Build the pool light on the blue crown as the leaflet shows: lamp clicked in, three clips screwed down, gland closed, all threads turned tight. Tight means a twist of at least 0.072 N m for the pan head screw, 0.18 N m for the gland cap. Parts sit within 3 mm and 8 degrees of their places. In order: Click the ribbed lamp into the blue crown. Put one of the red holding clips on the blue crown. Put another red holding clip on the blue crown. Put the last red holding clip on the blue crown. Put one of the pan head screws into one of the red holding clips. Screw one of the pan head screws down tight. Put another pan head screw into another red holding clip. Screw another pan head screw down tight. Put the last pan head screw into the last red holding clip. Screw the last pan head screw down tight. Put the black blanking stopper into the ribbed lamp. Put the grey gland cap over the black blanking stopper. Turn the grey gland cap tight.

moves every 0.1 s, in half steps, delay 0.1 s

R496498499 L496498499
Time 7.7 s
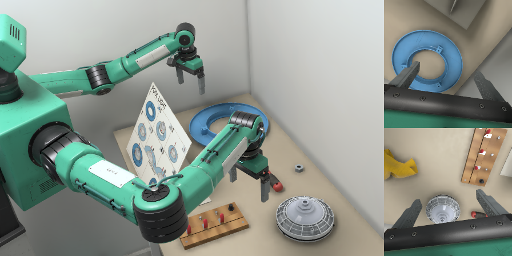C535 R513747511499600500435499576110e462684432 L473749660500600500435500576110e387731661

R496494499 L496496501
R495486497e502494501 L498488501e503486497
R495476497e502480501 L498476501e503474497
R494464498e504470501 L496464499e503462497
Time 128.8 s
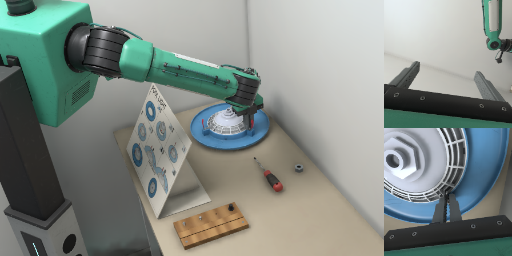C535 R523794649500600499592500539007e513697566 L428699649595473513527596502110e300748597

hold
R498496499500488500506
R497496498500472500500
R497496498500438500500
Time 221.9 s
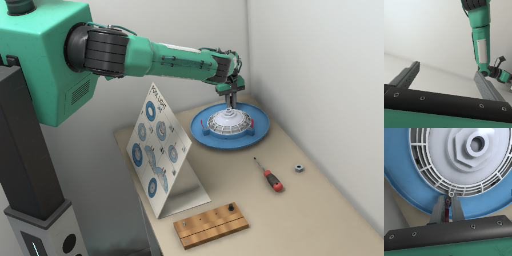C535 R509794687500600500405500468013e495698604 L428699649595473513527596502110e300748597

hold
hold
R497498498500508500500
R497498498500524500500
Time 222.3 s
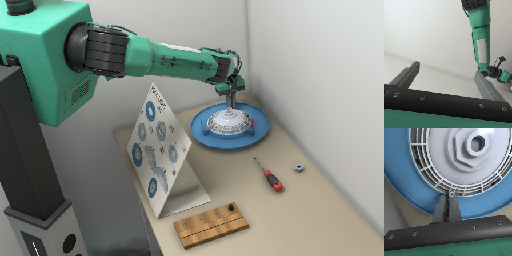C535 R509794688500600501405500469007e495698604 L428699649595473513527596502110e300748597

R496500499500550500500
R494500498500580500500
R494500498500602500500
R494500498500610500500e494504505
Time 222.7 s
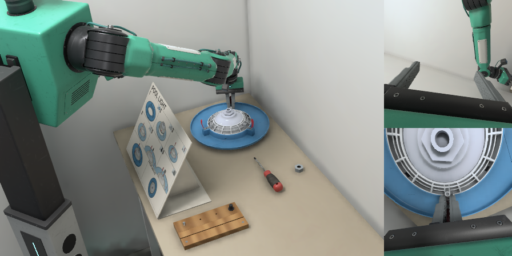C535 R508794687500600500401500512007e495699604 L428699648595473513527596502110e300748597

R496500499500586500500
R496500499500542500500
R497500498500512500500
hold
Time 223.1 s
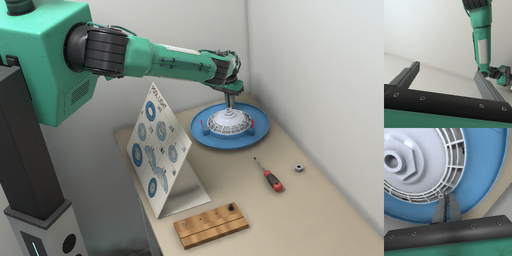C535 R508794688500600500418500558007e494700604 L428699649595473513527596502110e300748597

hold
R498498499500500500510
R498496499500498500506
R498494499500488500500
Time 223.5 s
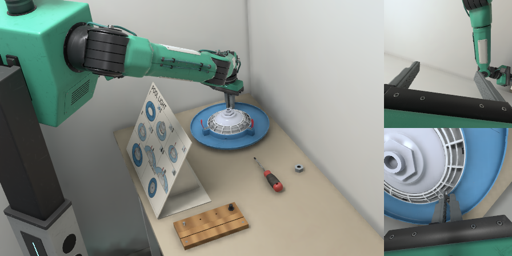C535 R508794688500600500419500558016e494700604 L428699649595473513527596502110e300748597

R498494499500474500500
R500494497500438500500
R500496497500404500500
R501496498500388500500e500492507
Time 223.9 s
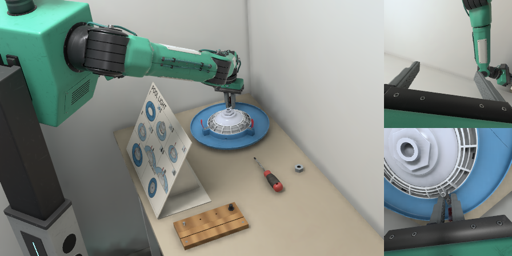C535 R508794688500600500404500529013e495699603 L428699649595473513527596502110e300748597

R501496498500392500500
R501498498500430500500
R498502499500472500500
hold
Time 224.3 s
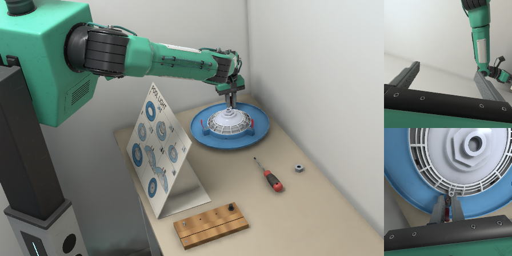C535 R509794688500600500405500468013e495698604 L428699649595473513527596502110e300748597

hold
hold
R498496499501500498487
hold
hold
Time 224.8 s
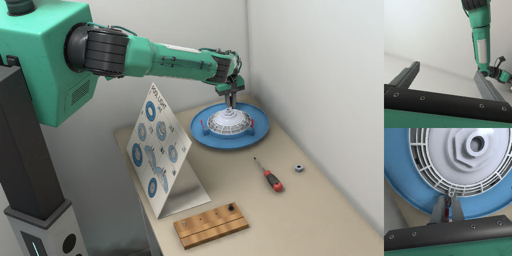C535 R509794688500600501405500468011e495698604 L428699649595473513527596502110e300748597

hold
R497498498500508500500
R497498498500524500500
R497500498500550500500
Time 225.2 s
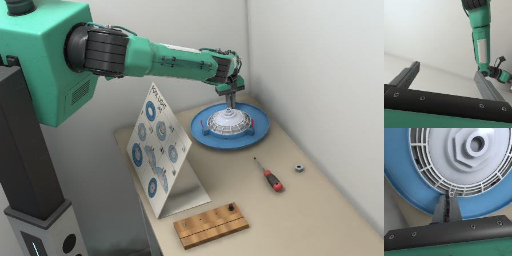C535 R509794688500600501405500470007e495698604 L428699649595473513527596502110e300748597

R494500498500582500500e493502507
R494500498500602500500
R496500499500608500500
R496500499500586500500
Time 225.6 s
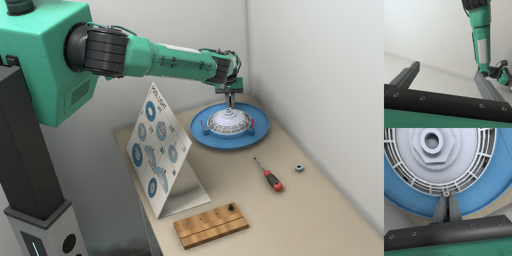C535 R508794688500600500402500522007e495699604 L428699649595473513527596502110e300748597

R497500498500546500500
R497500498
hold
hold
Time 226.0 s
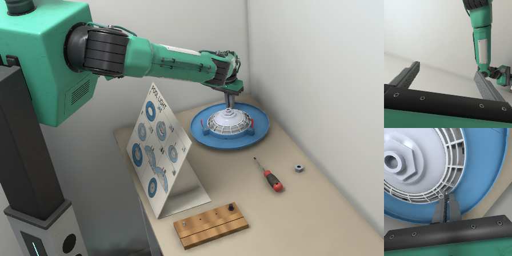C535 R508794688500600500418500558006e494700603 L428699649595473513527596502110e300748597

R497498498500500500510
R497496498500498500507
R498494499500488500500
R498492499500474500500
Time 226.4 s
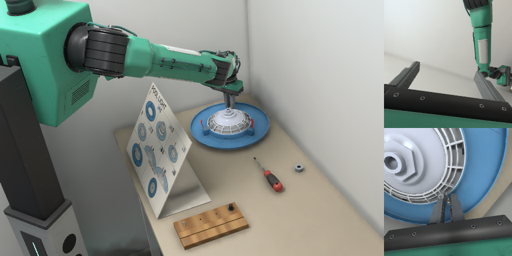C535 R508794688500600500418500557013e494700603 L428699649595473513527596502110e300748597

R500494497500438500500
R501494498500404500500e500490510
R501496498500388500500
R501496498500392500500
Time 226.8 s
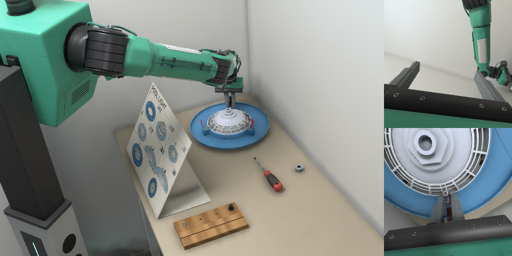C535 R508793688500600501400500509013e495699603 L428699649595473513527596502110e300748597

R500500497498430499500
R500500500
R497500500500496500500
hold
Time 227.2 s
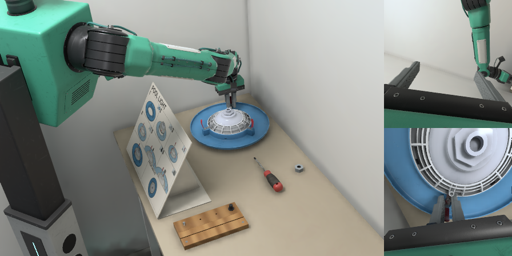C535 R509794688500600500405500468013e495698604 L428699649595473513527596502110e300748597

hold
R498498496500500500487
hold
R498498499
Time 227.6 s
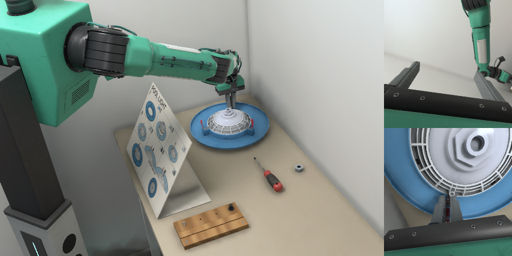C535 R509794688499600500405500468007e495698604 L428699649595473513527596502110e300748597

R498498499
R498498499501502498500
R498500499501516498500
R497500498500534500500
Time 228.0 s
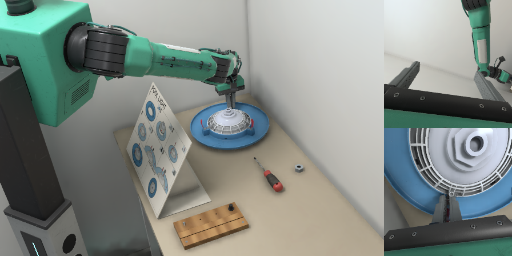C535 R509794688500600501405500469007e495698604 L428699649595473513527596502110e300748597

R496500499500566500500e495500507
R494500498500594500500
R494500498500610500500
R496500499500604500500
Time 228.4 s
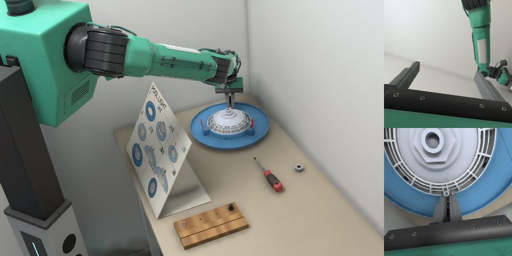C535 R508794688500600501402500522007e495699604 L428699649595473513527596502110e300748597

R496500499500566500500
R497500498500528500500
hold
hold
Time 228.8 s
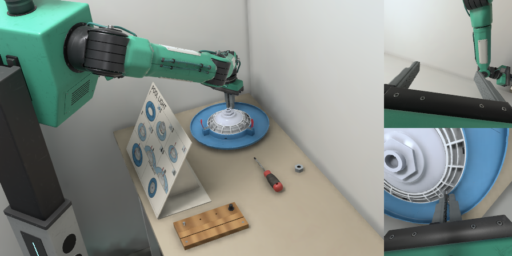C535 R508794688501600501418500558006e494700603 L428699649595473513527596502110e300748597

R497500498499500502516
hold
hold
R497500498500500500500
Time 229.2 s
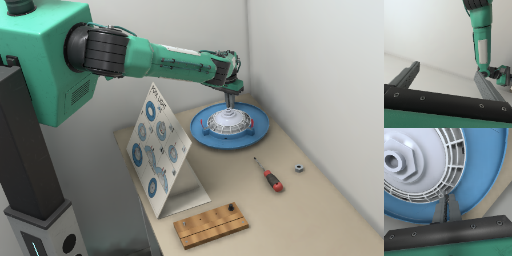C535 R508794688500600500418500558006e494700604 L428699649595473513527596502110e300748597

hold
hold
R497494498
R498470496
R497442493e532472483
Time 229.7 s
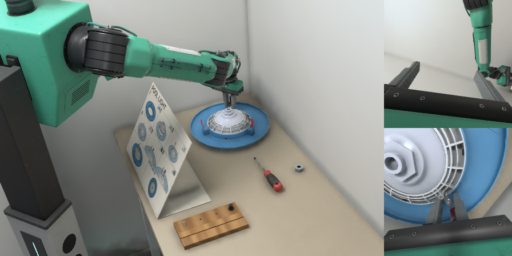C535 R508794688500600500419500558022e494700603 L428699649595473513527596502110e300748597

R498422489e542462476
R496422478
R495444448
R495470413
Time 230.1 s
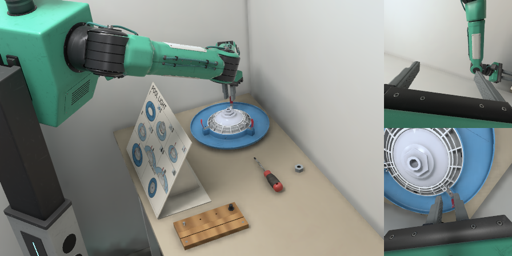C535 R508781685500600501418500558022e503694597 L428699649595473513527596502110e300748597

R497492383
R497502370e548486387
R496508364
R495508366
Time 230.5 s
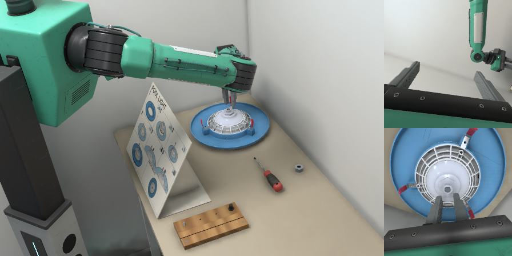C535 R507777664500600501419500558022e514691575 L428699649595473513527596502110e300748597

R495510366
R495510369
R496510367
R496510367500498500500e509458401
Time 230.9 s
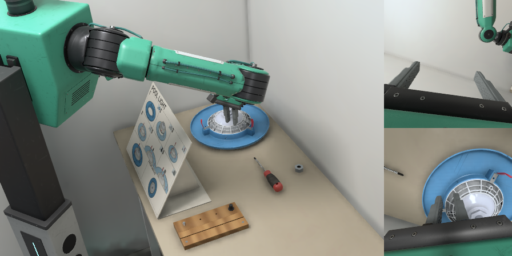C535 R507779636500600501419500558022e519686551 L428699649595473513527596502110e300748597

R495510366500490500500
R496508367498480499500
R496510367497472500500
R494508371499466502500
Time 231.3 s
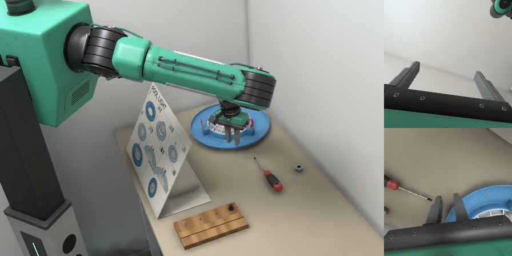C535 R506782608500600501414500552022e520677530 L428699648595473513527596502110e300748598

R492510367500462500500
R491510368500462500500
R485510369498462499500
R475508372498462499500
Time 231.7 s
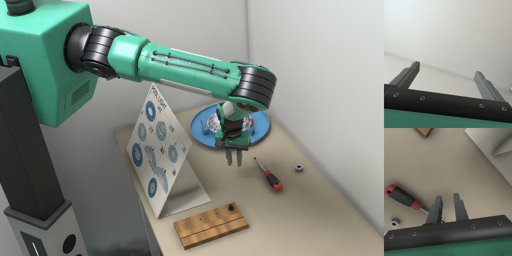C535 R505784580500600501404500528022e518665513 L428699648595473513527596502110e300748598

R463508373500462500500
R452510378500462500500
R436510386498462499500
R420510399498462499500
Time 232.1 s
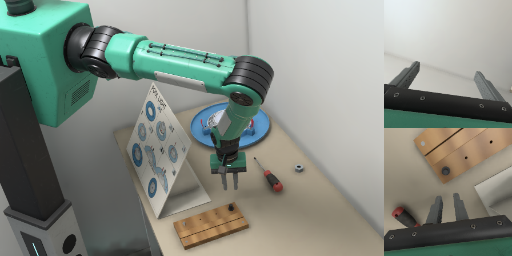C535 R498786553500600501400500500022e515654504 L428699649595473513527596502110e300748598

R402510413500462500500
R391510432500462500500
R385508455500464500500
R389510473498466499500
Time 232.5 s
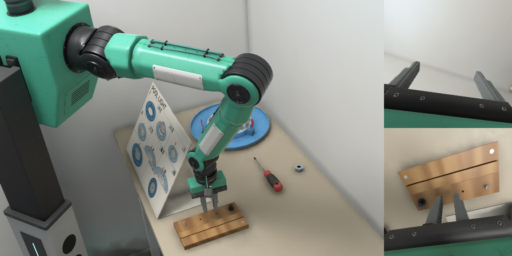C535 R479788535500600501404500472022e514653502 L428699649595473513527596502110e300748598

R414516486498476499500
R443520494500484500500
R473514496
hold
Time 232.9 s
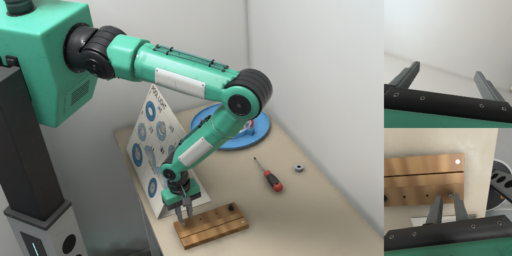C535 R461792531500600501411501455022e514665505 L428699649595473513527596502110e300748598

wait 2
R497498500
hold
R498500503
hold
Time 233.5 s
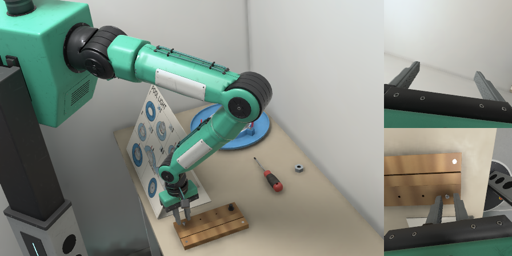C535 R460792531500600500411500454022e514666505 L428699649595473513527596502110e300748598

hold
hold
R500512497500498500500e505508511
R502524494
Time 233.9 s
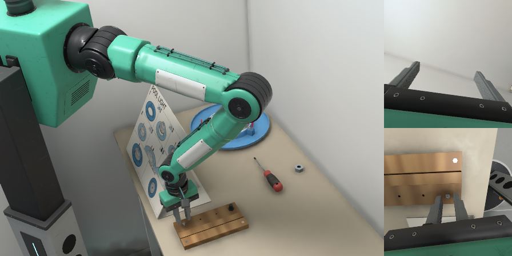C535 R460793531500600501411500454022e514666505 L428699649595473513527596502110e300748598

R501518498
R498506496497500500500
hold
hold
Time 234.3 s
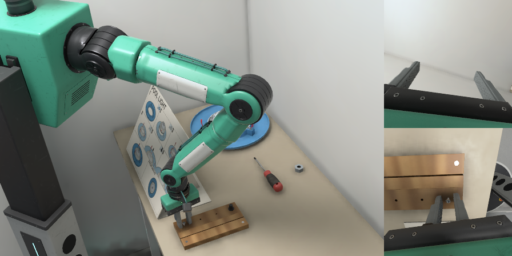C535 R461796530500600500411499453022e515669507 L428699649595473513527596502110e300748598

R497498500501500498478
hold
R498498499500500500500
hold
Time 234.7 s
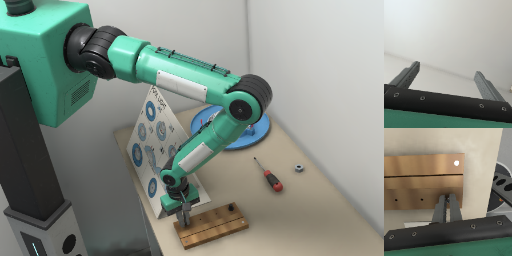C535 R461796531500600500411500453008e514669507 L428699649595473513527596502110e300748598

R498494499
R498470499
R507446500
R547444506
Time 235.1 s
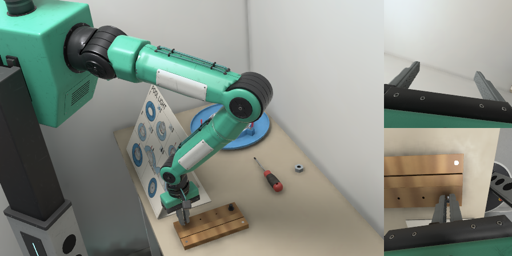C535 R461792530500600500412500453007e515667506 L428699649595473513527596502110e300748598

R586458517
R609474533
R612484550
R602486575
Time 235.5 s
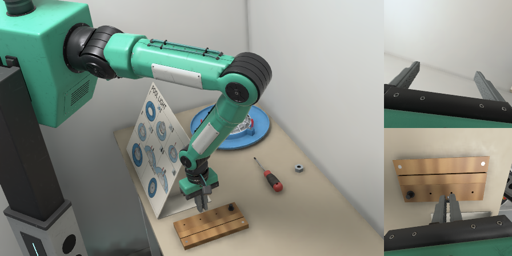C535 R479785536500600500412500453007e514651501 L428699648595473513527596502110e300748598

R582486595
R556486611
R536486622500496500500
R519488629500482500500
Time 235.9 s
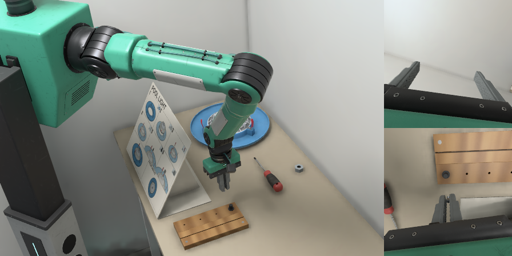C535 R496782557500600500412500453007e514652503 L428699649595473513527596502110e300748598

R503488630500468500500
R491488631500452500500
R482488629500442500500e518564574
R479488630501438498500e518558589
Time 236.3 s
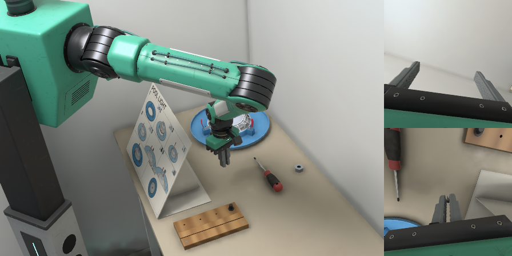C535 R496780584499600500428499431007e518665513 L428699649595473513527596502110e300748598

R476486630501438498500e513556592
R475488629500440500500
R473488628500440500500
R476486627501438498500
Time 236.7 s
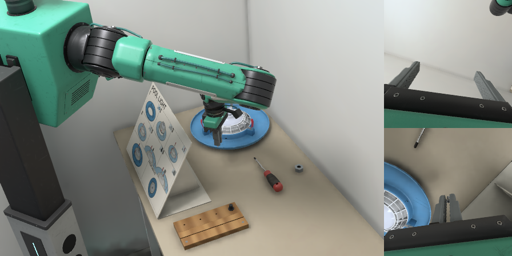C535 R492778612500600500465500406007e521677532 L428699649595473513527596502110e300748598

R476486627501438498500
R475488629500438500500
R474488626500438500500e484518619
R475494617500442500500
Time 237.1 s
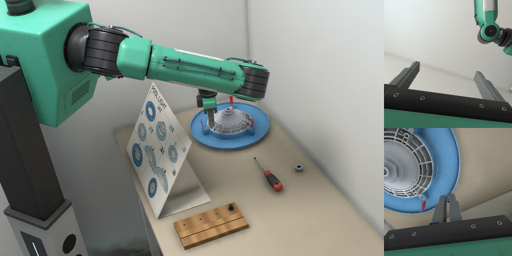C535 R487776639500600500509500400007e519686555 L428699649595473513527596502110e300748598

R480502601501452498500
R488526558501472498500
R496540519
R498532499
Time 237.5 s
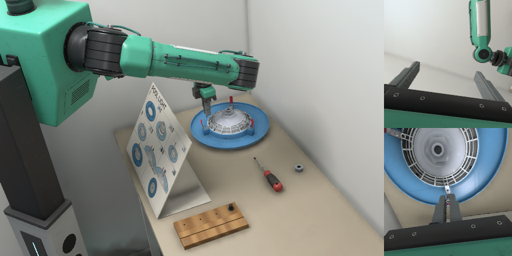C535 R484780657501600499537499407007e515689575 L428699649595473513527596502110e300748597

R498510496502500501500
R497500498
hold
R497500500
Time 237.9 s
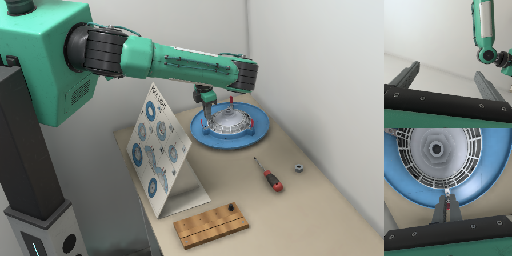C535 R484782656500600500538500407007e514691575 L428699648595473513527596502110e300748597

R496514499
R494528498
R496532499
R497524500
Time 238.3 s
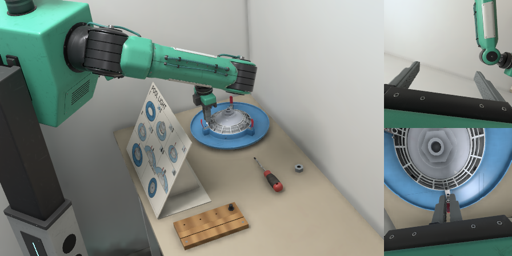C535 R484787656500600500537500407007e513693576 L428699649595473513527596502110e300748598

R497512500
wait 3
R498498499
hold
R497500498
R495502497
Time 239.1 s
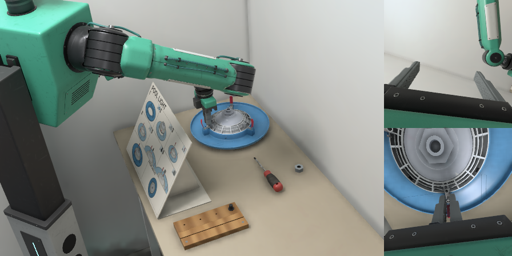C535 R484789657500600500537500407007e512694576 L428699649595473513527596502110e300748597

R495504497
R495506497
R496506499
R496506499
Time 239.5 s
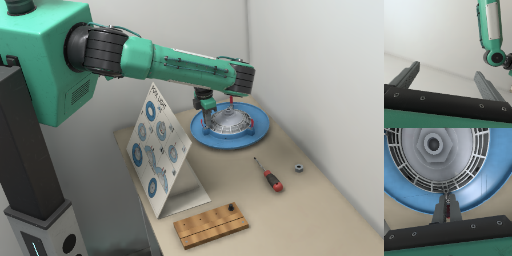C535 R483790656500600500537500407007e511695576 L428699649595473513527596502110e300748597

hold
hold
R498498499
R500490500
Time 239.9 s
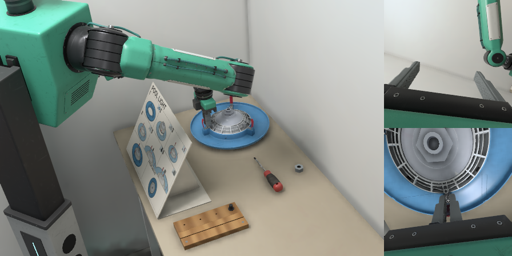C535 R483791656500600500537500407007e511695577 L428699648595473513527596502110e300748598

hold
R498492499
hold
hold
